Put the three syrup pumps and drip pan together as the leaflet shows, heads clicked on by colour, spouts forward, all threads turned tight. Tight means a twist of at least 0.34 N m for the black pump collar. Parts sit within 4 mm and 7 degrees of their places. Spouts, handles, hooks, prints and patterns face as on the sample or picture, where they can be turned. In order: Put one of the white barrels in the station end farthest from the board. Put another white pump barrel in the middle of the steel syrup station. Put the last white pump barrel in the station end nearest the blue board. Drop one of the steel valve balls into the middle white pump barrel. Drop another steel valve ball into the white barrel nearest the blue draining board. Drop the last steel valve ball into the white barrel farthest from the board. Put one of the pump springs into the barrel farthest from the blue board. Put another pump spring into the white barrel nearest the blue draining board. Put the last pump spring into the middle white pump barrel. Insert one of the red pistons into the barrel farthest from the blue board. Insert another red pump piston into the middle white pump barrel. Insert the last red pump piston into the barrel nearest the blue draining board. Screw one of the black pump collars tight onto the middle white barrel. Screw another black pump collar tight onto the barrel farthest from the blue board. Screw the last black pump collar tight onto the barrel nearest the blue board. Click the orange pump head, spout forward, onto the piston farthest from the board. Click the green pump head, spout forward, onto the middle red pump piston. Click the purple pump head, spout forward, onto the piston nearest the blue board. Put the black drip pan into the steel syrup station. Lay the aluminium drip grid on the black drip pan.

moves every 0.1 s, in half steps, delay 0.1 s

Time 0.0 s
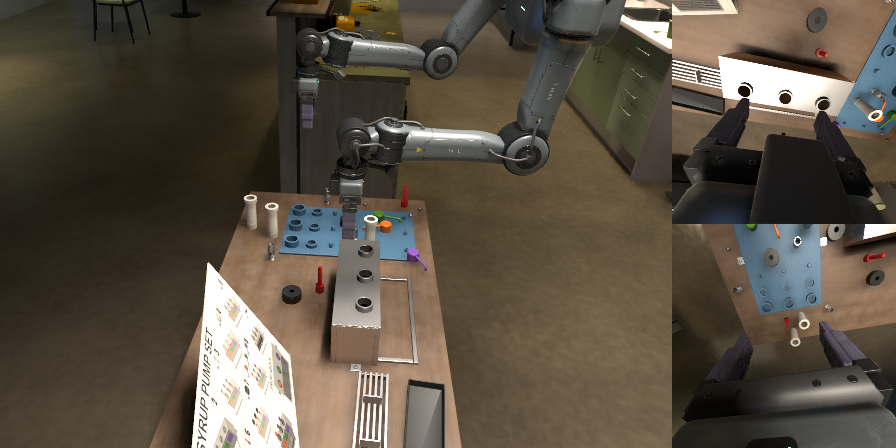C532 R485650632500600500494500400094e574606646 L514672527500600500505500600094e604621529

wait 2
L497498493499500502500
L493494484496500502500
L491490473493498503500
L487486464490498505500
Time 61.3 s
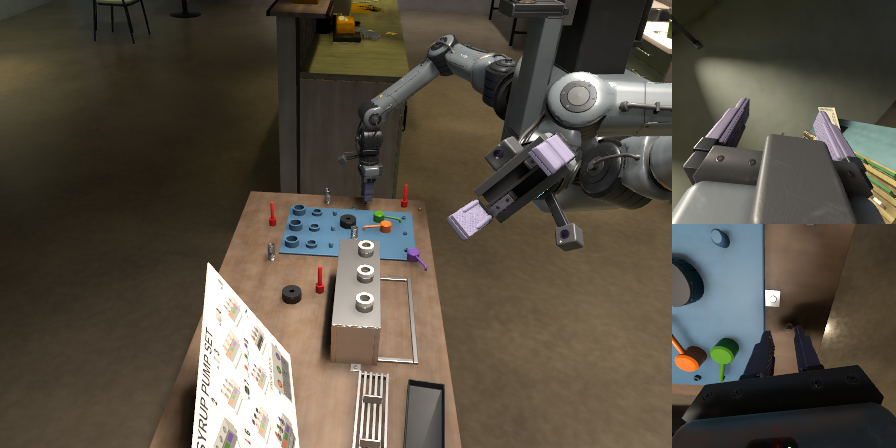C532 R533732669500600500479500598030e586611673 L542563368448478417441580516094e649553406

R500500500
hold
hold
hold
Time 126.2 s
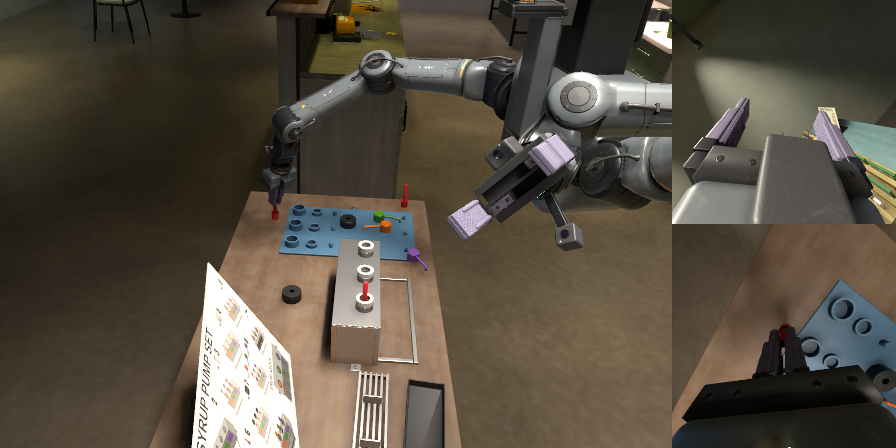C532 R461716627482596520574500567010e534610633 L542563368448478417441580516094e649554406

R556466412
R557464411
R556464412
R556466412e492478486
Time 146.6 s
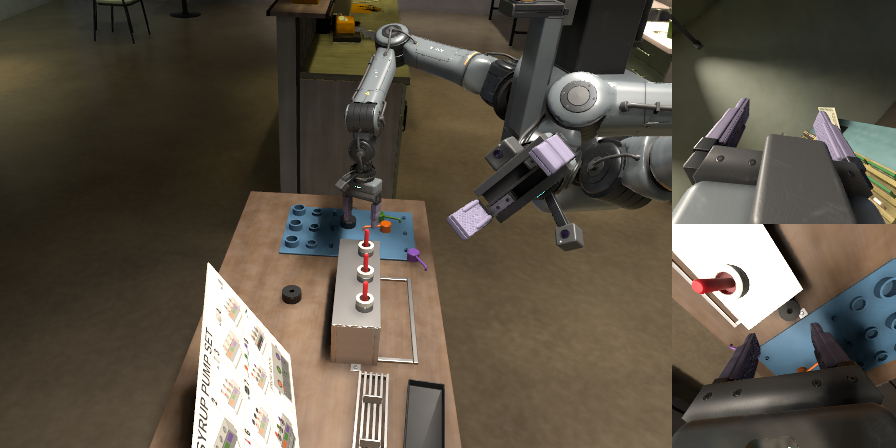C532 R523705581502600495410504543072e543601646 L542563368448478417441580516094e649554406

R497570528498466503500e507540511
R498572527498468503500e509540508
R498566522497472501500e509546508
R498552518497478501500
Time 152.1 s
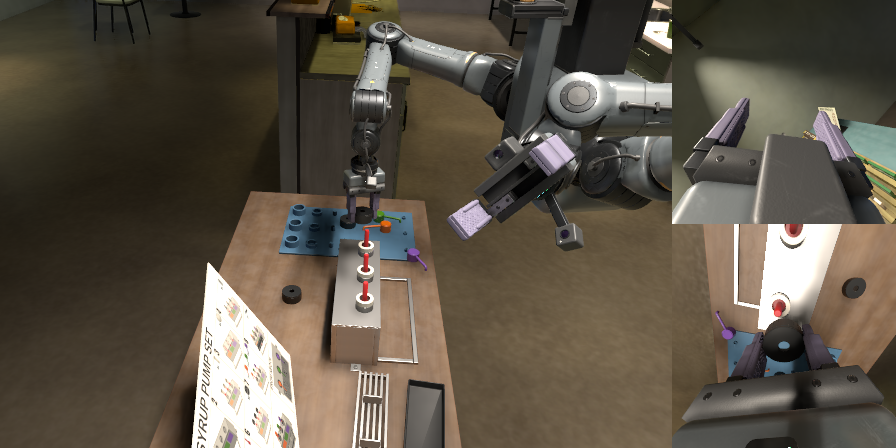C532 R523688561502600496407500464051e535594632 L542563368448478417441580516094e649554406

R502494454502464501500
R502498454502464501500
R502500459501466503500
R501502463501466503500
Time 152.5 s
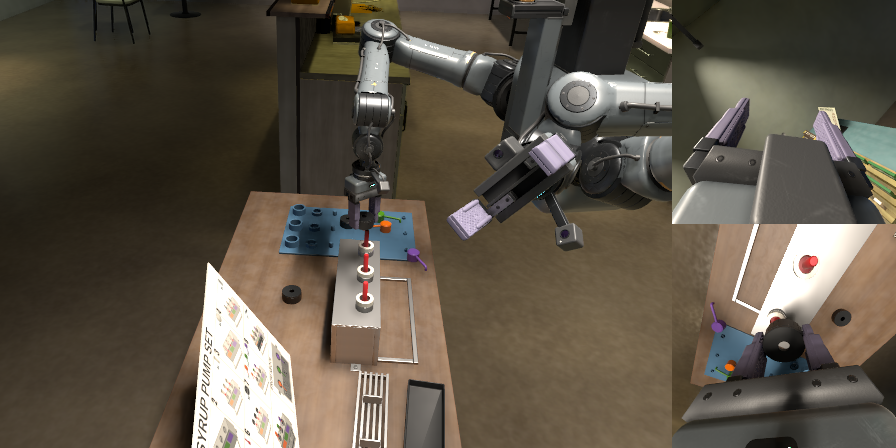C532 R524686550501600498422500437051e529590618 L542563368448478417441580516094e649554406

R502502471502466501500
R501504472502468501500
R502508466502478501500
R502512462500486500500
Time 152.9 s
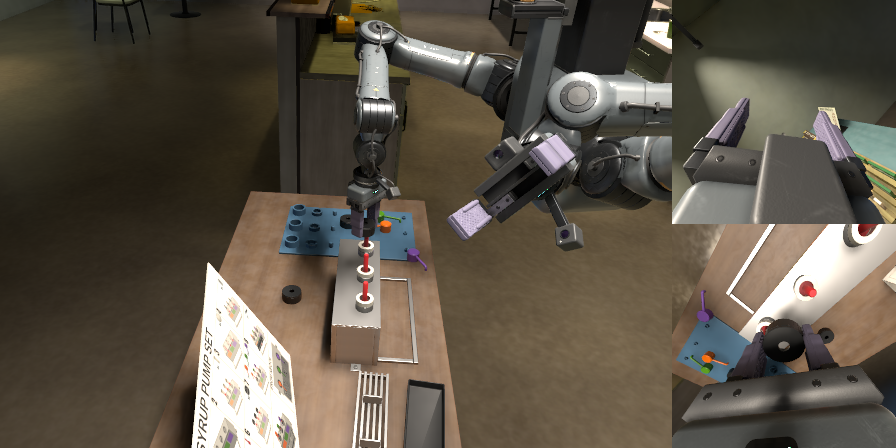C532 R524687543500600500440500420051e527590610 L542563368448478417441580516094e649554406

R503512469500492500500
R502510482500494500500
R500506493
hold
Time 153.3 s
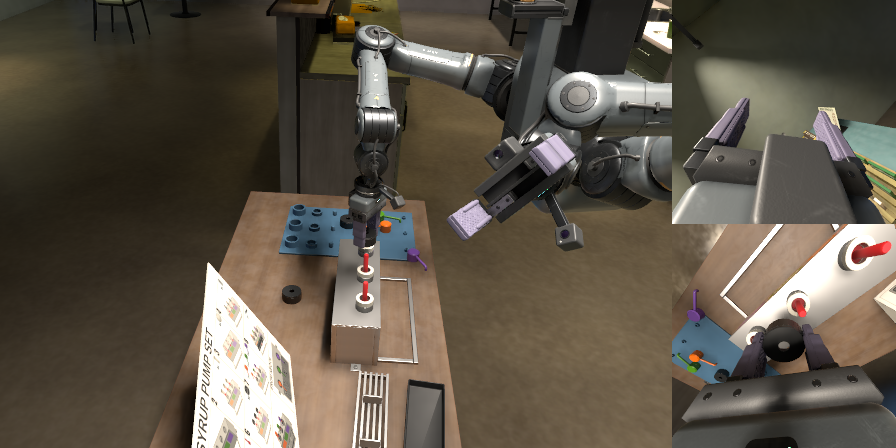C532 R525689537500600500445500416051e526591605 L542563368448478417441580516094e649554406

hold
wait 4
R500502493
R502502482
R502504466
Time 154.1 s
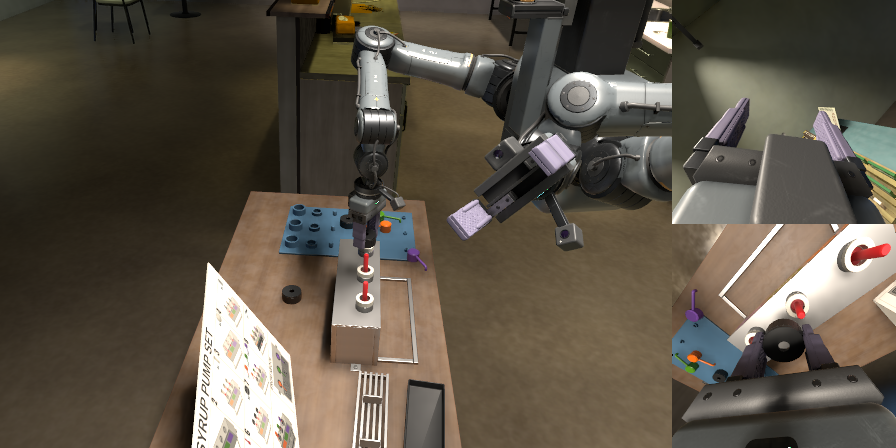C532 R525690536500600500445500416051e525592603 L542563368448478417441580516094e649554406

R502508459
R501518468
R500528481
R501538494
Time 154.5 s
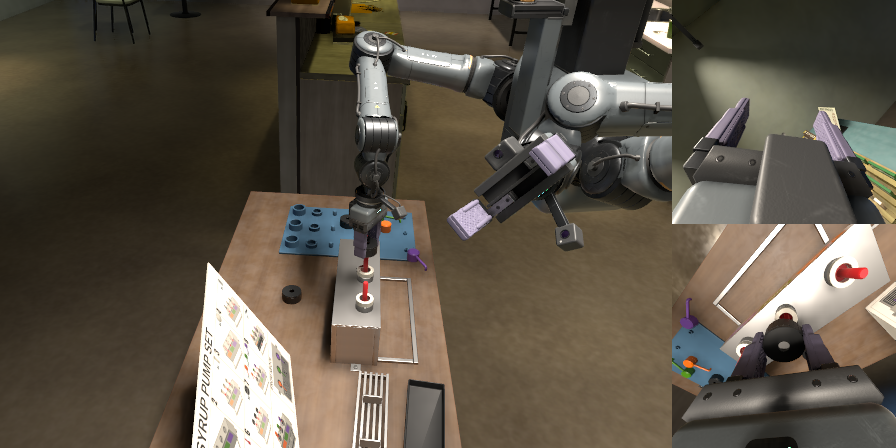C532 R525692529500600500445500416051e525593597 L542563368448478417441580516094e649554406

R501544498
R502540501
R500532500
R500524500
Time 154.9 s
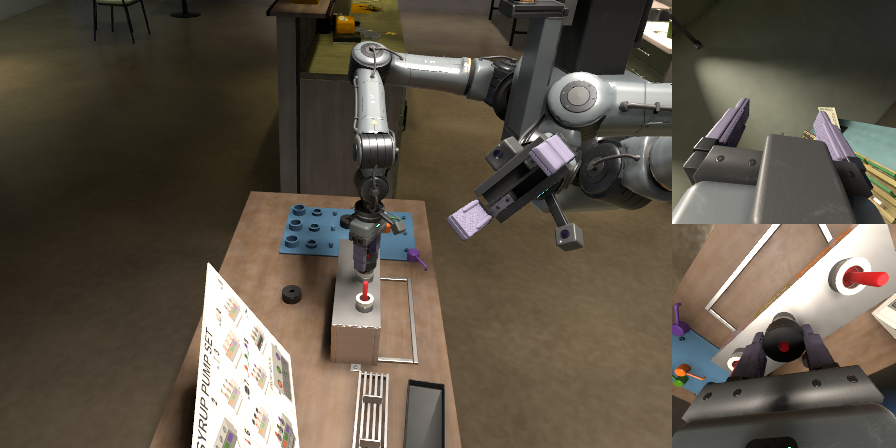C532 R525701529500600500445500416051e524599595 L542563368448478417441580516094e649554406

R500518500
hold
R500502500
R500500500
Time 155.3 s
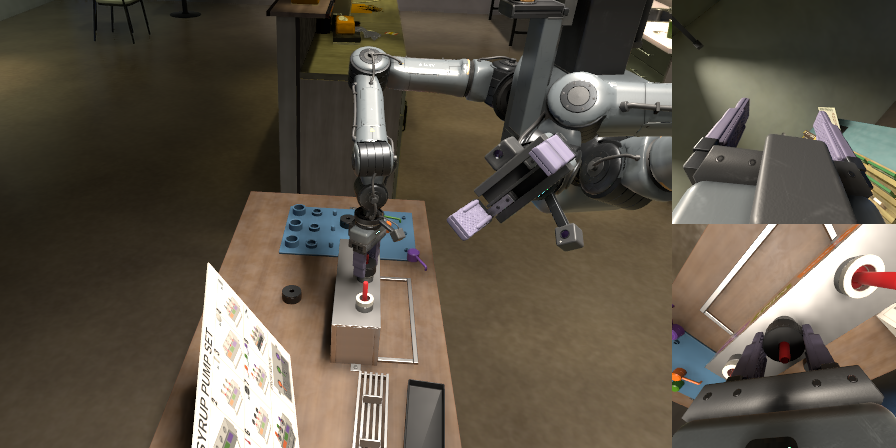C532 R525705529500600500445500416051e524601594 L542563368448478417441580516094e649554406

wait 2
R500504500
R500510500
R500512500
R500512500502502501500
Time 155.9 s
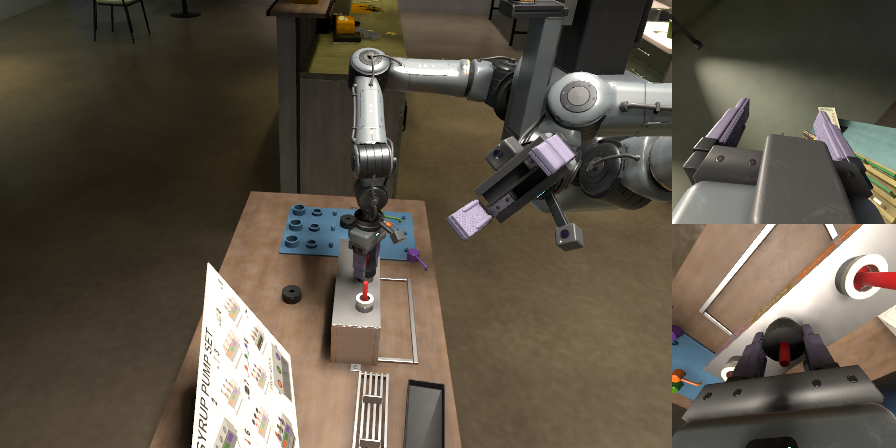C532 R525706529500600500445500416051e523602594 L542563368448478417441580516094e649554406

R497506501502516501500
R497502501500530500500
R496502500500538500500
R498502499500538500500e500504500
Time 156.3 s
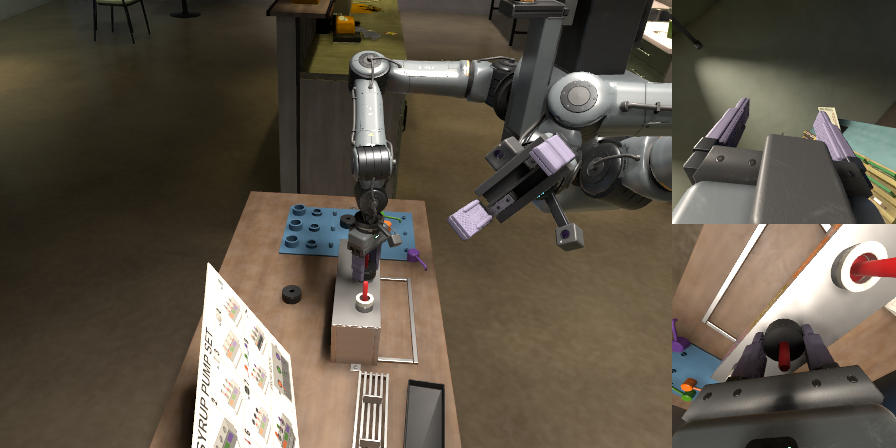C532 R525707528500600500431500428051e523604594 L542563368448478417441580516094e649554406

R499502497499538502500
R501502498500538500500
R503502499500540500500
R503502502499538502500
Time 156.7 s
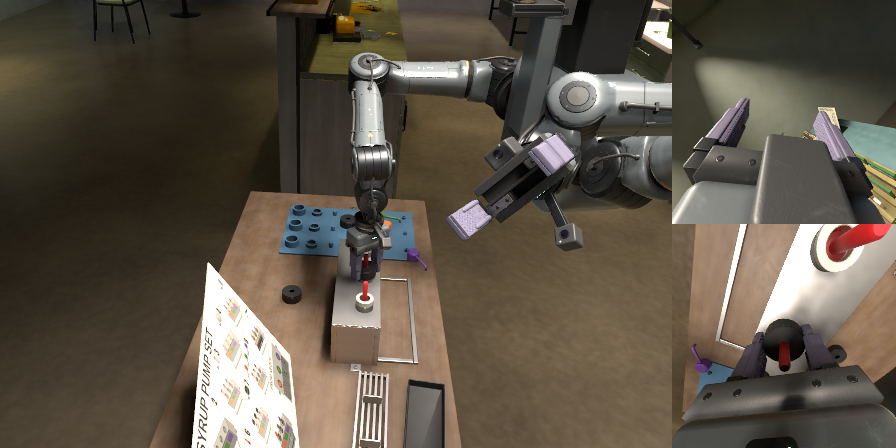C532 R525707528500600500413500451051e523606594 L542563368448478417441580516094e649553406

R502502504500538500500
R501502506500538500500
R500502504502538501500
R498502503502538501500
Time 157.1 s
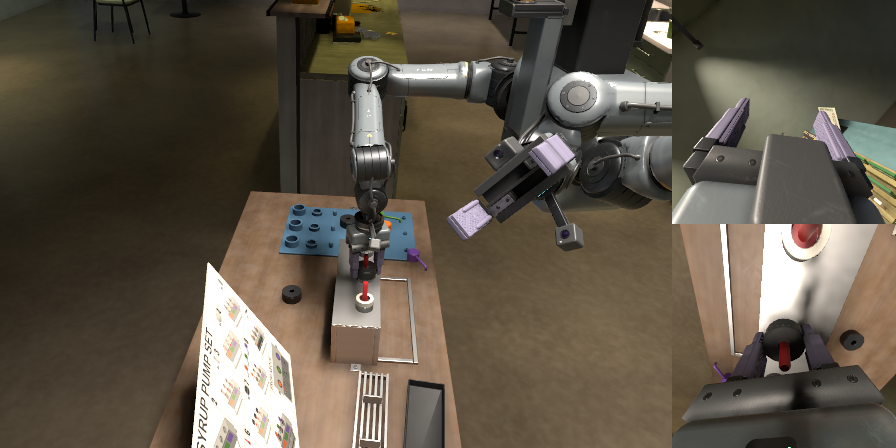C532 R525707528500600500403500478051e523608595 L542563368448478417441580516094e649553406

R498502503500540500500
R499502502500544500500
R501502503502566501500e501506503
R501502503502590501500e499494494
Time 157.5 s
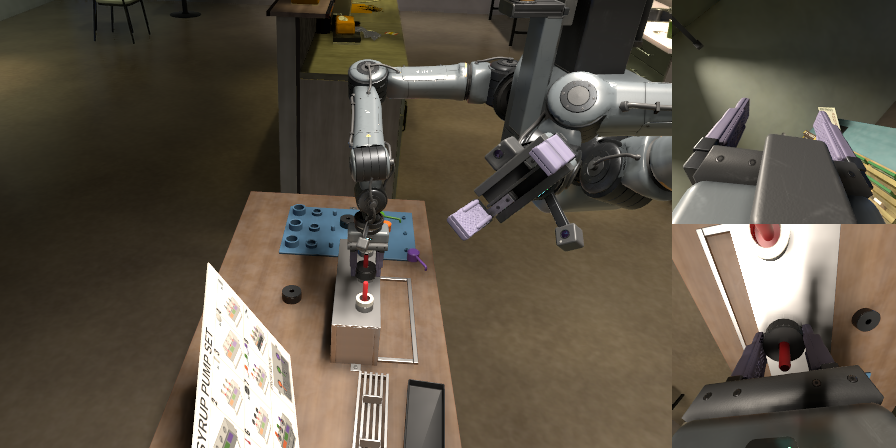C532 R525707528500600500400500508051e524610596 L542563368448478417441580516094e649553406

R501502503502600501500
R501502503502602501500e499500497
R501502503502602501500e499496497 Le499496494
R501502503502602501500
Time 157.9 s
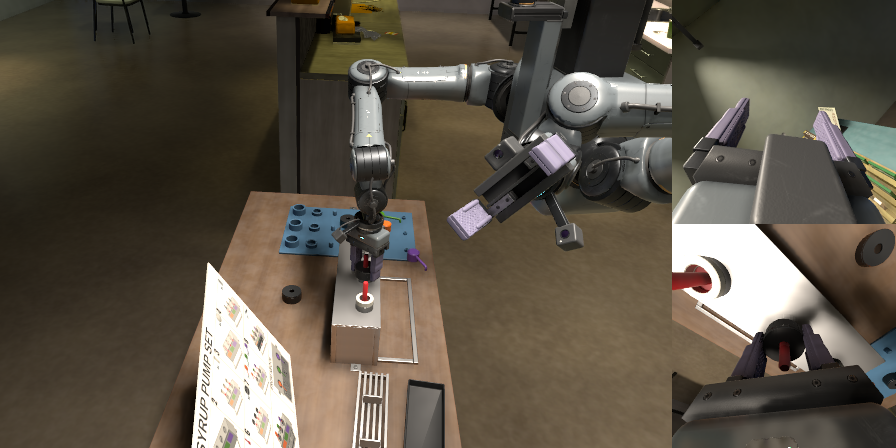C532 R525707528500600499432501574051e523610596 L542563368448478417442580516094e649554407

R501502503502602501500e499498494
R501502503502604501500e500494496 Le500502500
R501502503502604501500e500504496
R502502501503602499500e500498493
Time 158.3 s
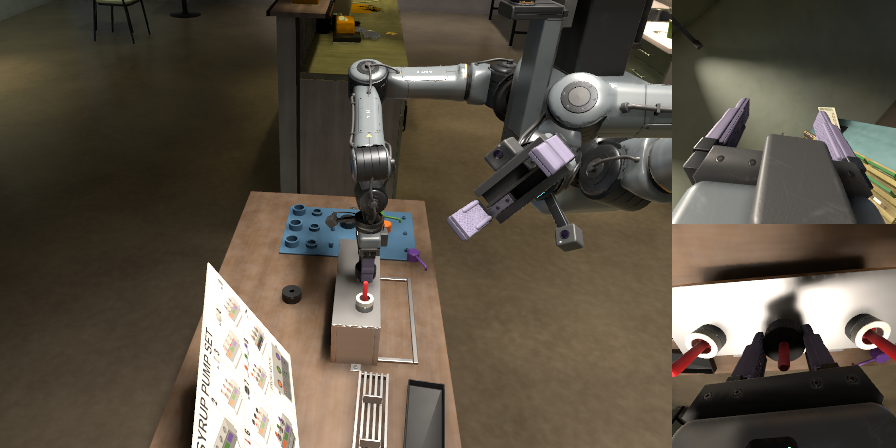C532 R525707528500600499514501599051e524610596 L542563368448478417441579516094e649553406

R503502502501602498500
R503502502501602498500e499500494
R502502501501602498500e499494497
R502502501501602498500
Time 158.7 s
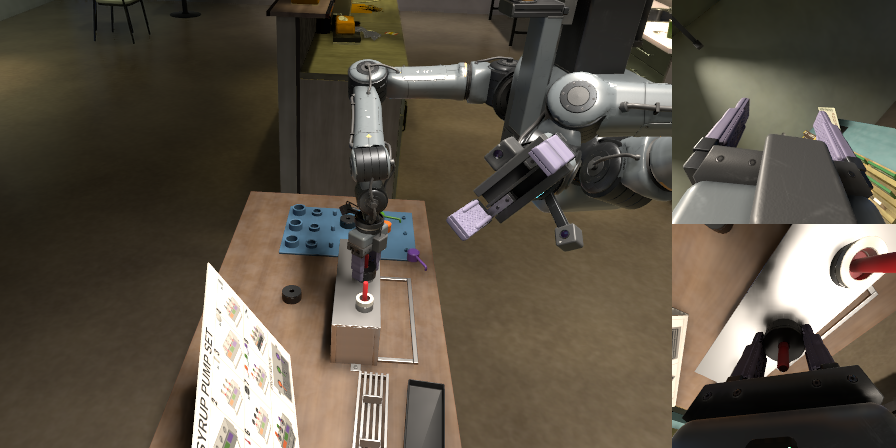C532 R525708529500600499573501568051e524610596 L542563368448478417441580516094e649554406

R502502501501602498500e499500494
R502502501501604498500e499498497
R502502501501604498500e501504503
R502502501500602500500e499498494
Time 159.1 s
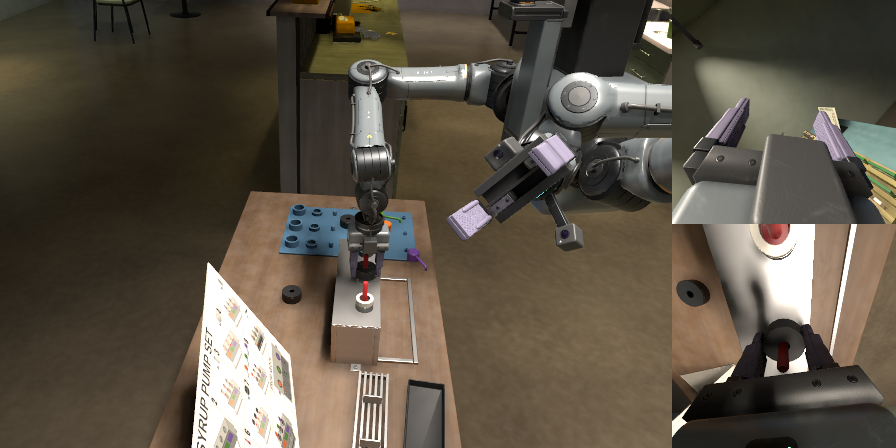C532 R525708529500600500600500496051e523610596 L542563368448478417442580516094e649555406

R502502501500602500500
R502502501498602499500e501518506
R502502501500602500500
R500502500500596500500e501512506
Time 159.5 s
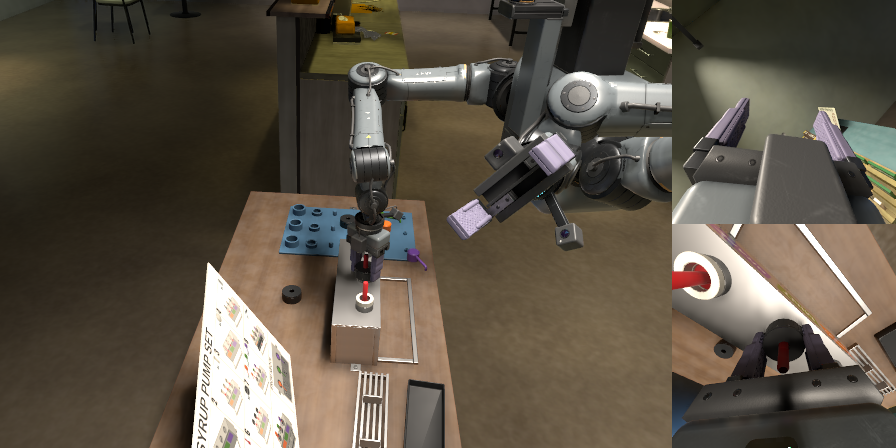C532 R525708529500600500561500421051e524612596 L542563368448478417441579516094e649554406

R500502500498560499500
hold
R500502500500502500500
hold
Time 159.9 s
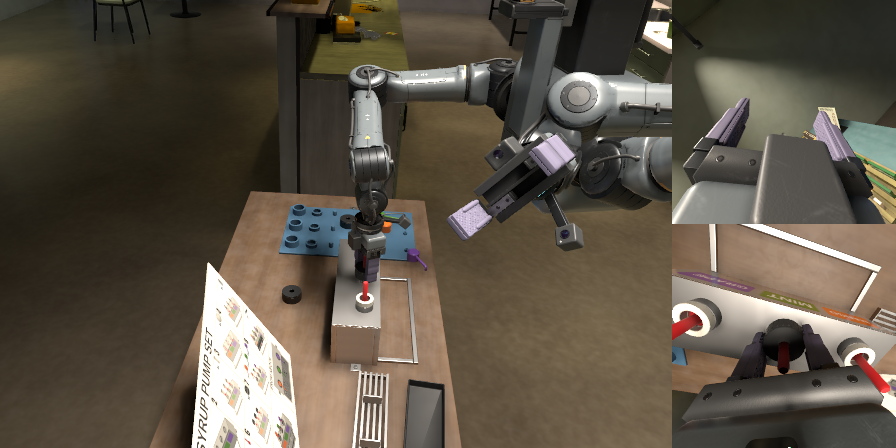C532 R525708529500600500538500408051e524613597 L542563368448478417441580516094e649554406

hold
R500502500500500500512
hold
hold
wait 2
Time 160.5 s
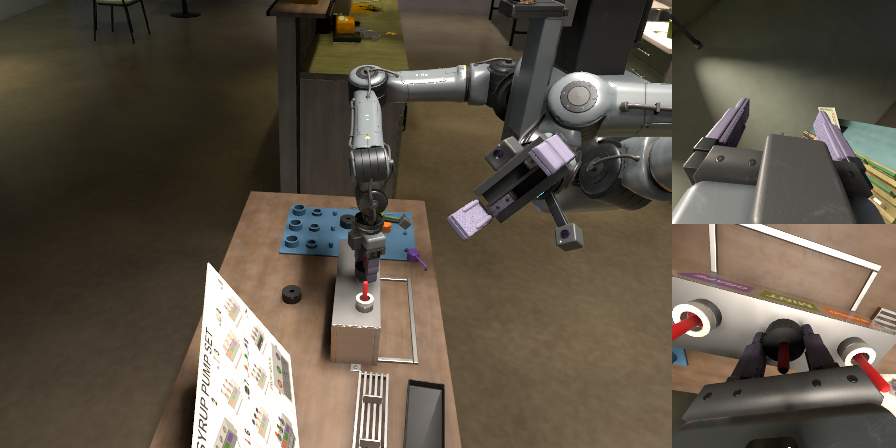C532 R525708529500600500538500407052e524613596 L542563368448478417441580516094e649554406

hold
R500500500500492500500e499492497
R500500500500454500500e499484494
R501500498498414499500
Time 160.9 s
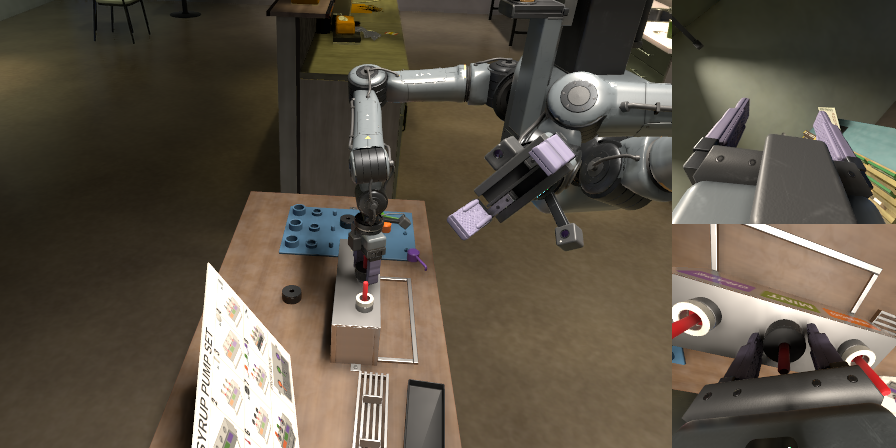C532 R525708529500600500544500410063e524613596 L542563368448478417441580516094e649554406

R500500500498396499500
R499500502500394500500e497470489
R500498500500394500500
R500498500500394500500
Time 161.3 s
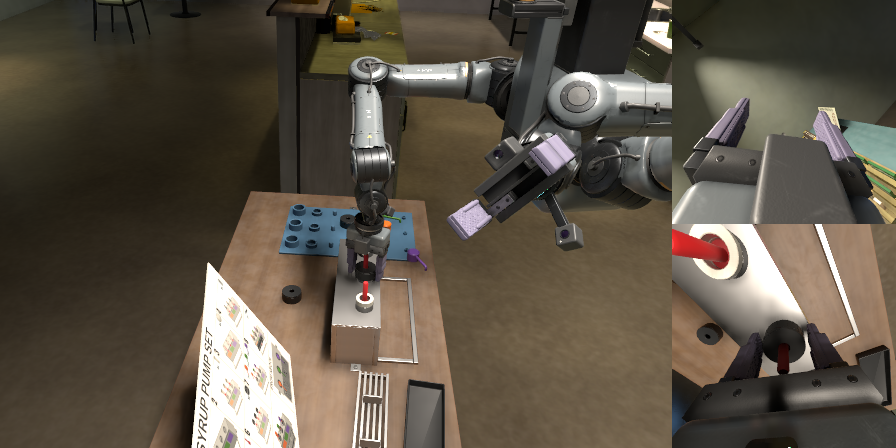C532 R525708529500600500594500467063e523608595 L542563368448478417441580516094e649554406

R500500500500394500500
R500500500500392500500e500468488
R500500500500392500500
R500500500500394500500
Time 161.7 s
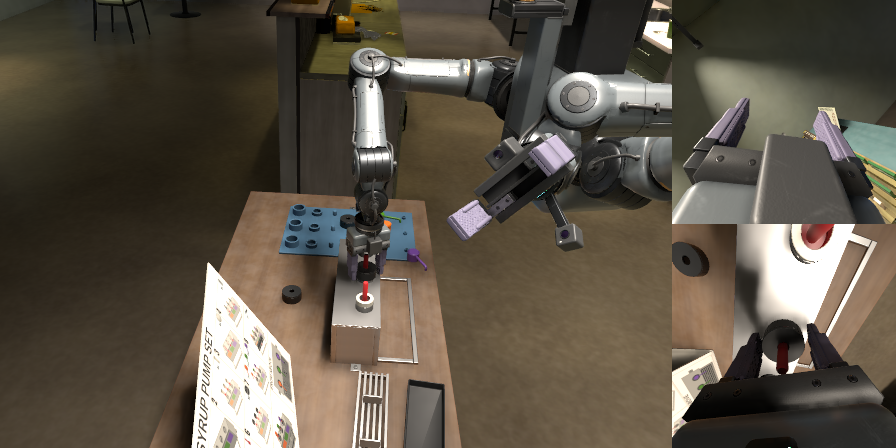C532 R525708529500600500583500555063e524600592 L542563368448478417441580516094e649554406

R500500500500394500500e502472485
R500500500500392500500
R499500502500394500500
R499500502500394500500e505472484
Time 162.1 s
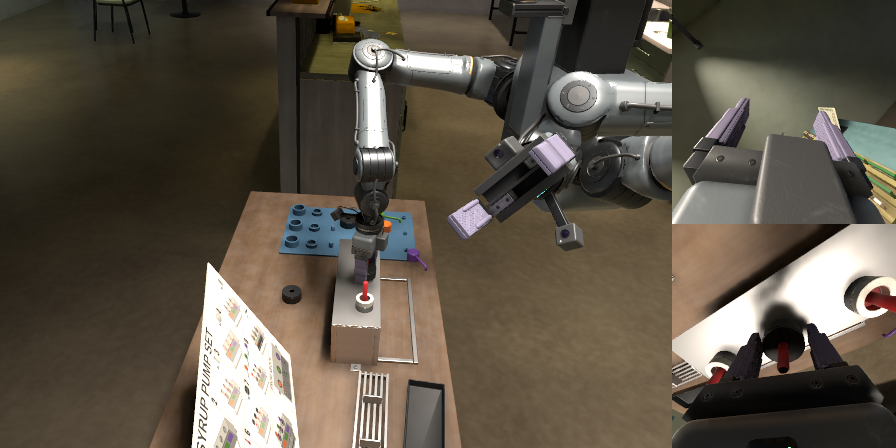C532 R525708529500600500517500599063e524595588 L542563368448478417441580516094e649553406

R500498500500394500500
R500498500500394500500e508468475
R500500500500394500500e504484490
R498500499500392500500e500498500
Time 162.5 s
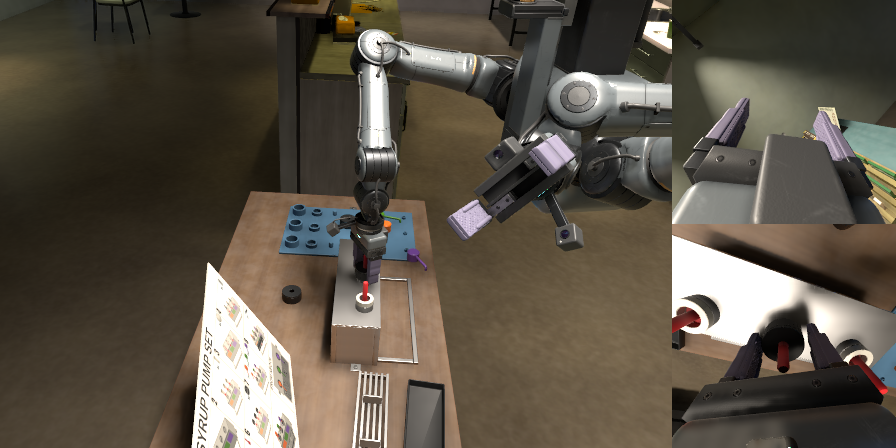C532 R525708529500600500449500586063e525589585 L542563368448478417441580516094e649554406

R500500500500394500500e499506502
R500500500500394500500
R500500500501394498500e500500500
R498500499500392500500
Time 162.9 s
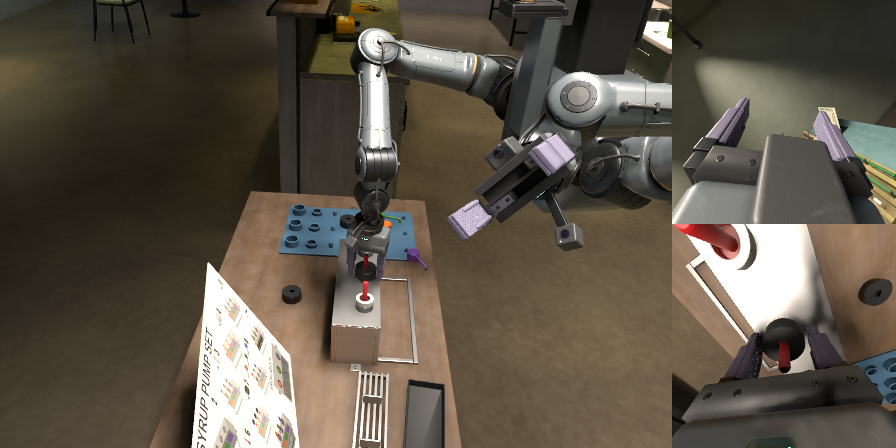C532 R525708529500600500402500522063e525589584 L542563368448478417441580516094e649554406

R500500500500392500500e499502502
R500500500500394500500
R500500500501394498500e499504502
R500500500500394500500
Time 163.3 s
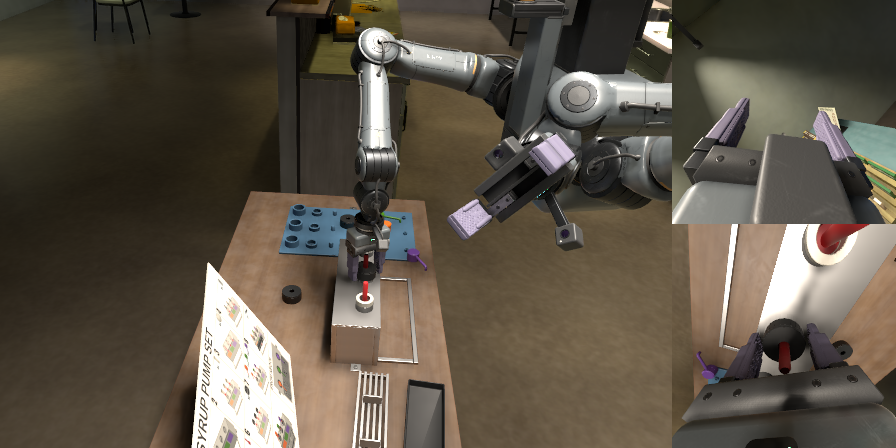C532 R525708529500600500417500444063e526588584 L542563368448478417441580516094e649554406

R500500500500394500500
R500500500500400500500
R501500498501438498500
R500500500500478500500
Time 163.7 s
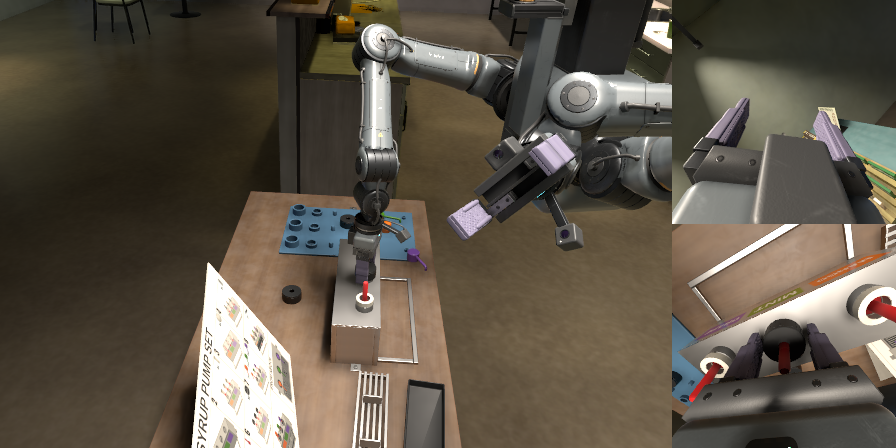C532 R525708529500600500477500403063e526586582 L542563368448478417441580516094e649554406

hold
hold
R500500500500502500483
hold
hold
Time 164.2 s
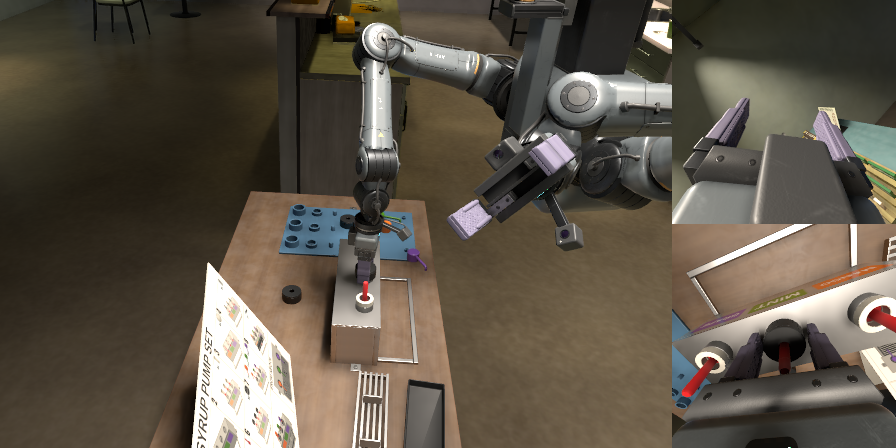C532 R525708529500600500481500402063e527585581 L542563368448478417441580516094e649554406

hold
hold
hold
R500500500500506500500
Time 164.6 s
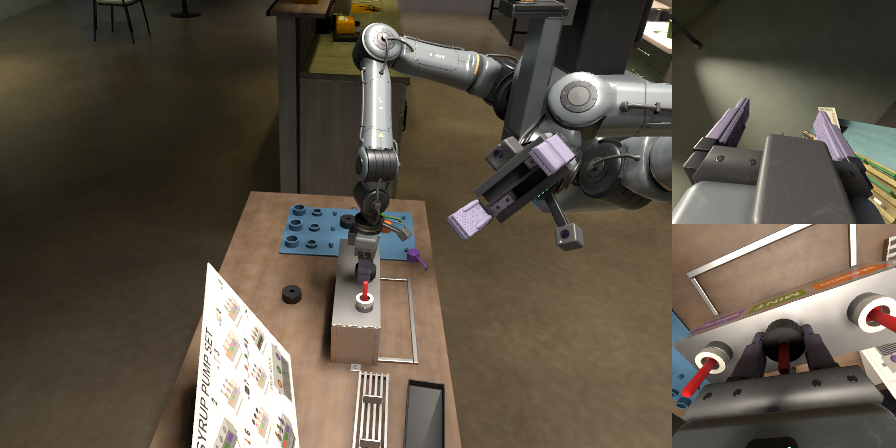C532 R525708528500600500481500402051e527585581 L542563368448478417441580516094e649554406

R500500500500542500500
R500500500500580500500
R500500500500598500500e493522519
R499500502500600500500
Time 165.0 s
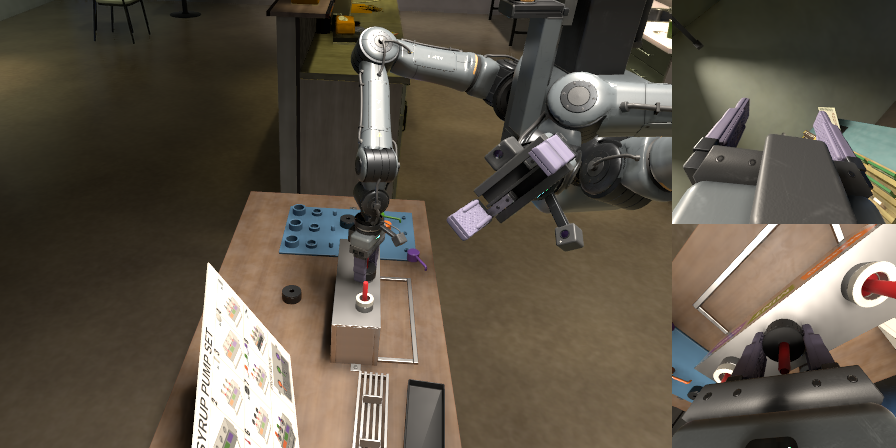C532 R525708529500600500436500424051e525589584 L542563368448478417441580516094e649554406

R499500502500600500500
R499500502500602500500
R499500502500602500500
R499500502500600500500
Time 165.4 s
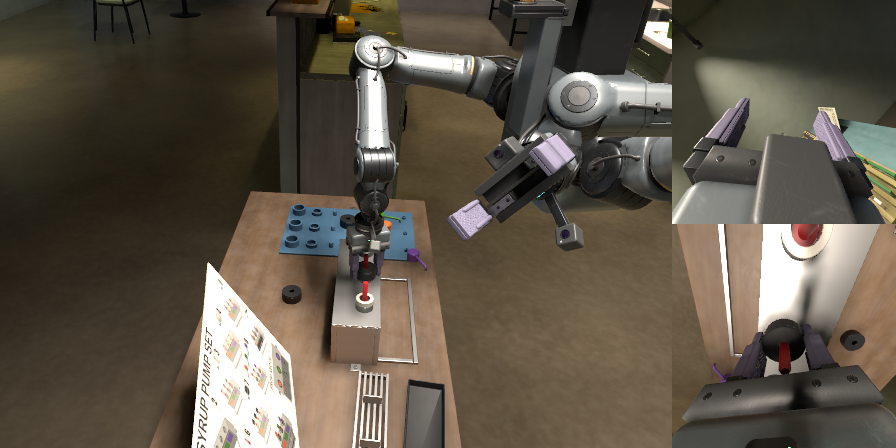C532 R525708529500600500402500480051e524594588 L542563368448478417441580516094e649554406

R499500502500600500500e497522517
R499500502500600500500
R499500502500600500500
R499500502500602500500
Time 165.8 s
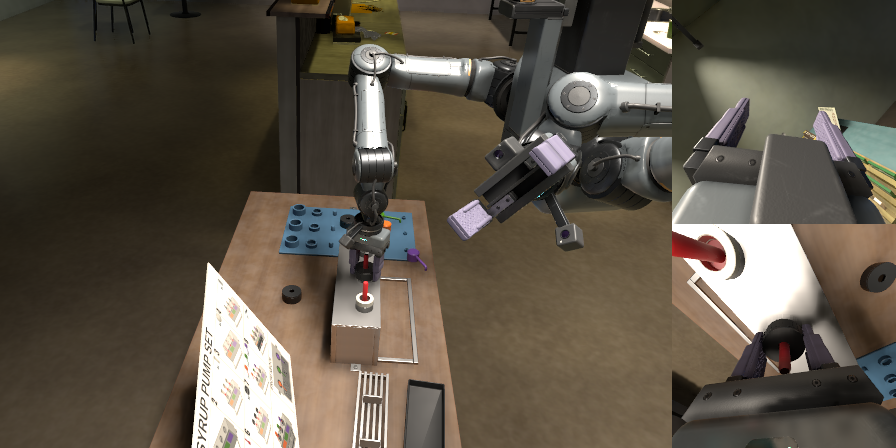C532 R525708529500600500421500561051e524601592 L542563368448478417442580516094e649554406

R499500502500602500500
R499500502500600500500e498518511
R501500503500600500500
R501500503500600500500
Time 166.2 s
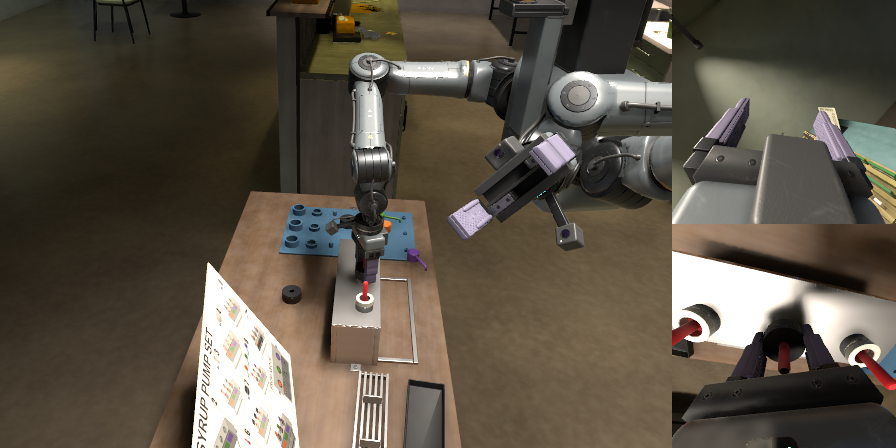C532 R525708528500600500477500597051e523605594 L542563368448478417441580516094e649553406

R501500503500600500500
R501500503502600501500
R501500503502600501500e500504500
R501500503500602500500e499492494
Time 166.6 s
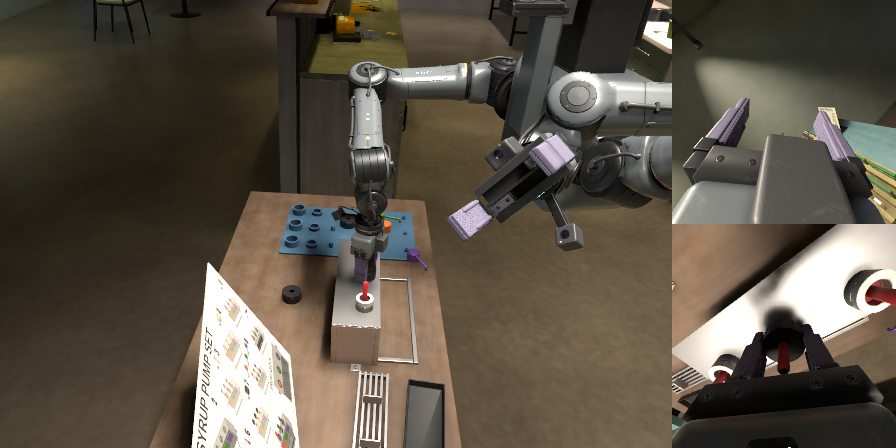C532 R525709528500600500551500586051e524611596 L542563368448478417441580516094e649553406

R501500503500602500500
R501500503502600501500e500498500
R501500503502600501500e499494497
R502500501500600500500e500502500
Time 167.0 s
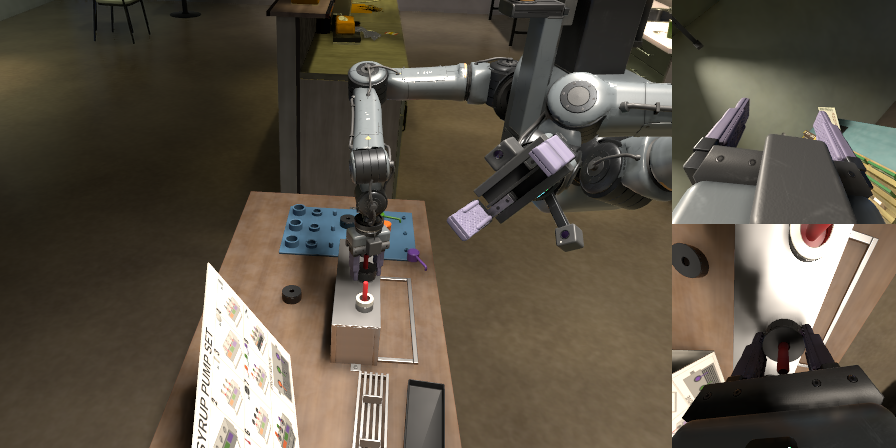C532 R525709528500600500596500527051e524611596 L542563368448478417442580516094e649554406

R502500501500600500500e500496500
R502500501500600500500
R502500501500600500500e500506500
R502500501500602500500e499494497
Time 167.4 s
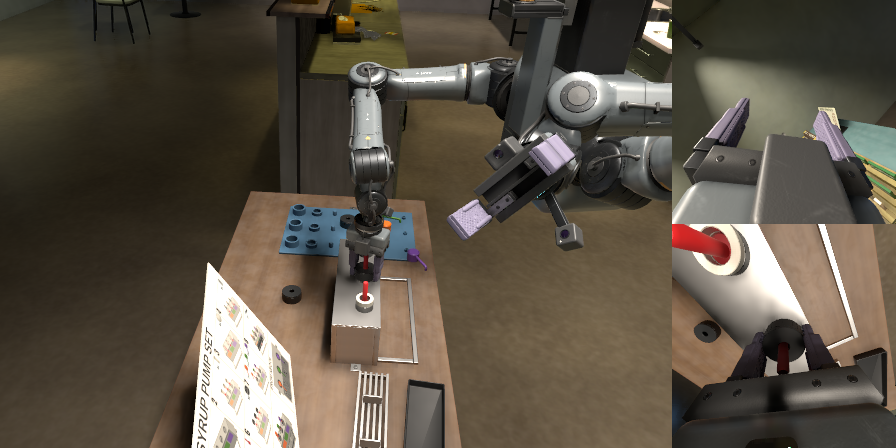C532 R525709528500600499588500452051e524611596 L542563368448478417441580516094e649554406

R502500501500600500500
R502500501500594500500e501510503
R502500501500558500500
R502500501501520498500
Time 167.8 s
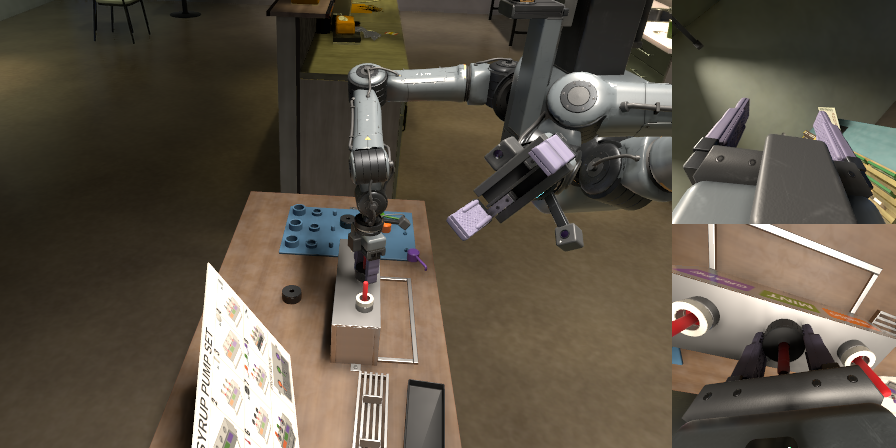C532 R525709528500600499536500407051e524612597 L542563368448478417441580516094e649554406

hold
hold
R502500501500498500512
hold
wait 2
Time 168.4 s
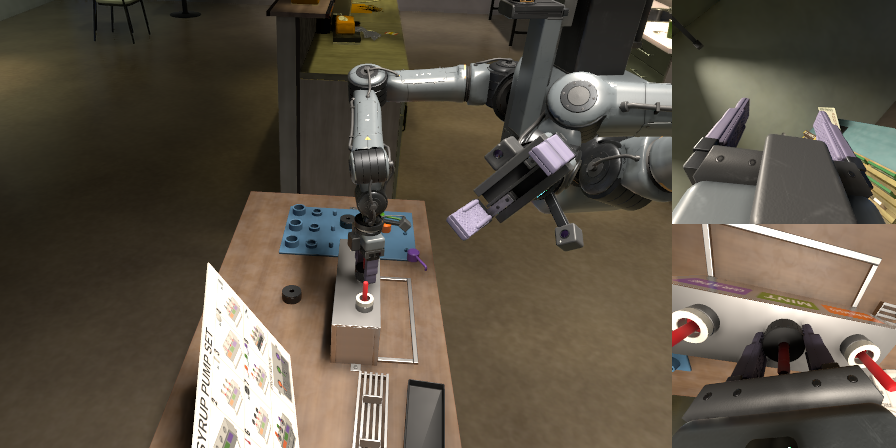C532 R525709528500600499533499405051e524613597 L542563368448478417441580516094e649554406

R498500499500494500500
R498498499500458500500
R500500500500418500500
R500500500500402500500
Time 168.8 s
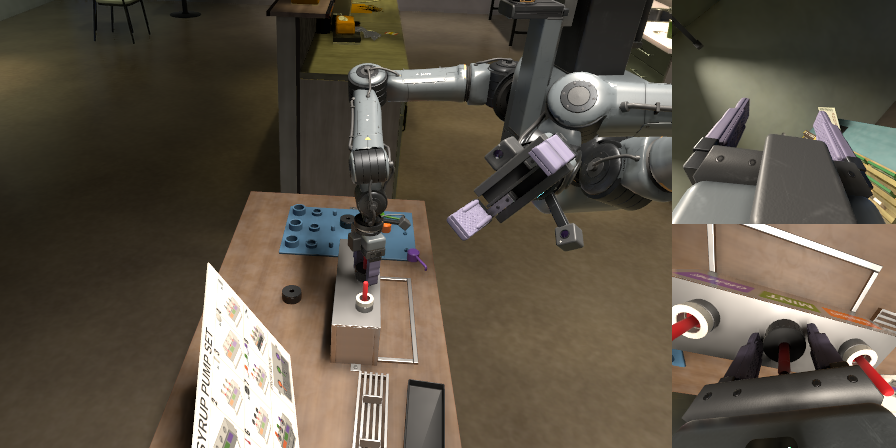C532 R525709529500600500545500411063e524612596 L542563368448478417441580516094e649554406

R500500500500400500500e497474486
R500500500500400500500
R500500500500400500500
R502500501500398500500e500474488
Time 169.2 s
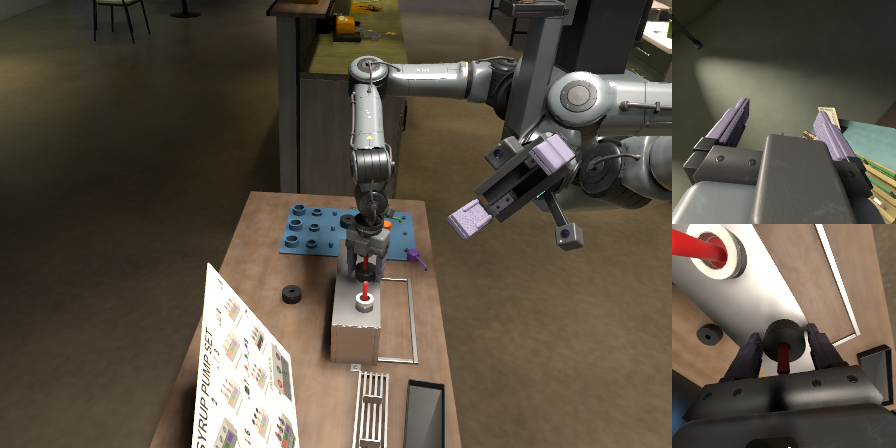C532 R525709529500600500597500475063e523606594 L542563368448478417441580516094e649553406

R502500501500398500500
R500498500500400500500
R500500500500400500500e502472485
R500500500500398500500
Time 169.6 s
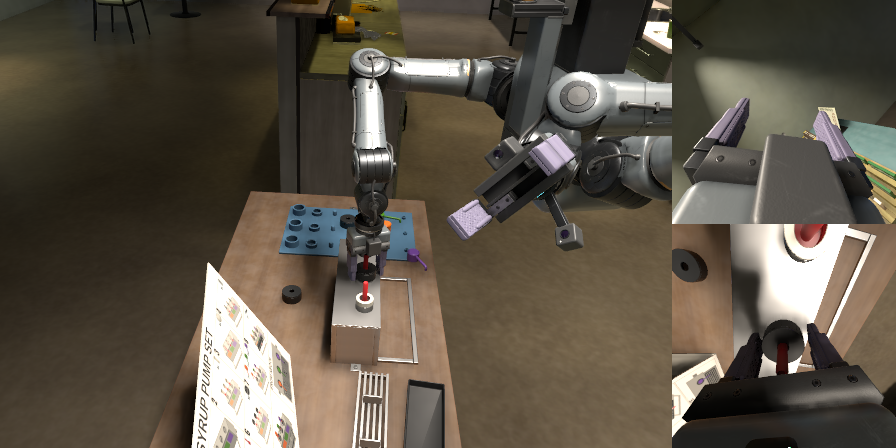C532 R525709529500600500591500541063e523602592 L542563368448478417441580516094e649553406

R499498502500398500500
R498498499500400500500e503470483
R500500500500400500500
R500500500500400500500
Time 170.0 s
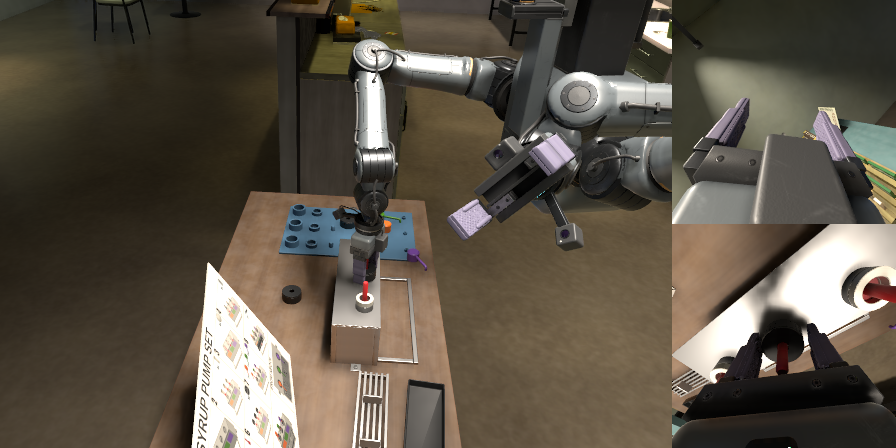C532 R525709529500600500528500596063e524594587 L542563368448478417441580516094e649553406

R499500502500400500500e506474478
R498500499500400500500e504482486
R500500500500400500500e501494498
R500500500500400500500e500502500
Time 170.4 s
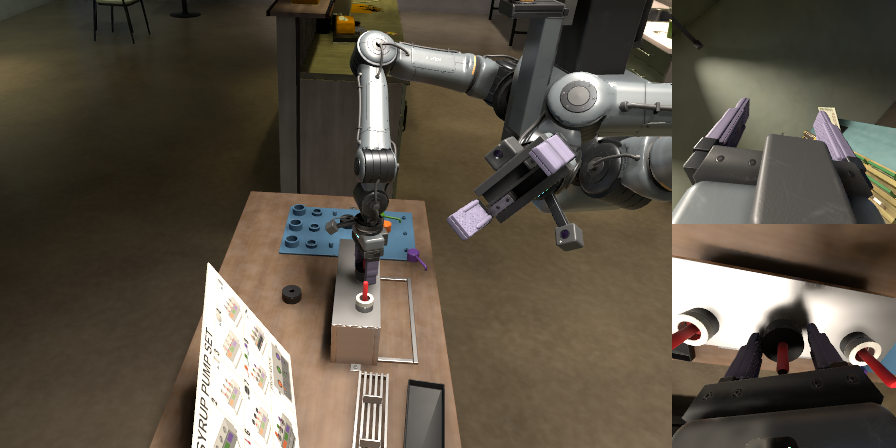C532 R525709529500600500453500589063e525590585 L542563368448478417441580516094e649554406

R500500500500398500500
R500500500500398500500e500500500
R500500500500400500500e499504506
R500500500500400500500e499504506
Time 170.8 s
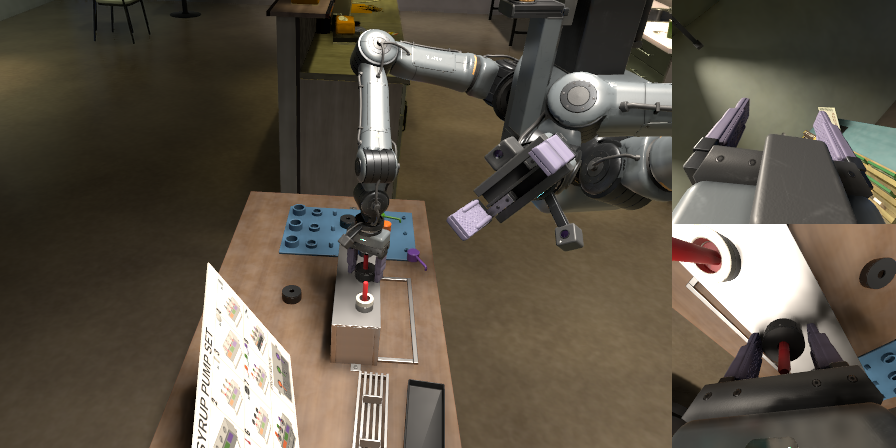C532 R525709529500600500408499540063e525590584 L542563368448478417441580516094e649554406

R500500500501400498500
R500500500501400498500e500498500
R498500499500398500500e499502502
R500500500500400500500e499502502
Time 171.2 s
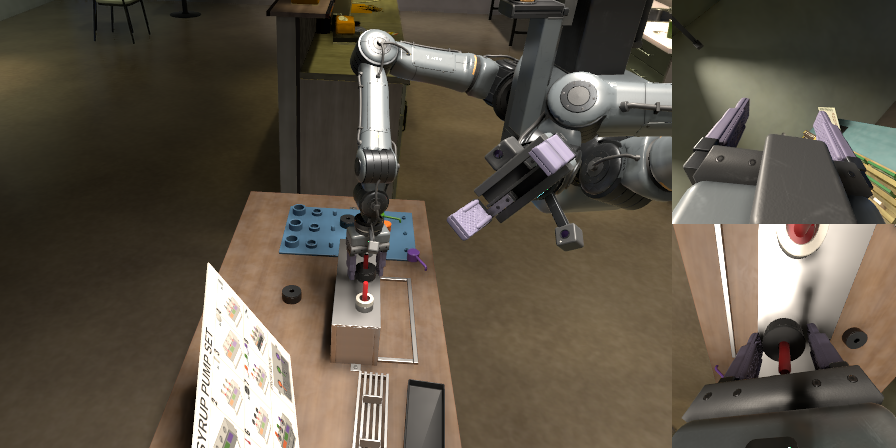C532 R525709529500600500406500465063e525590584 L542563368448478417441580516094e649554406

R501500498500400500500e500498500
R501500498500400500500
R500500500500406500500
R500500500501440498500
